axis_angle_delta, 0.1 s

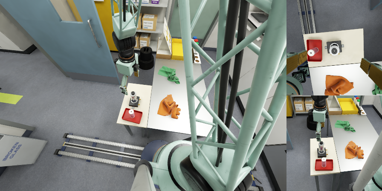R 483 379 288, 0 0 -100, 97 -23 0, 176. Camera 48 220 870, 52 8 -85, 15 -99 0

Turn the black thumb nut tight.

done
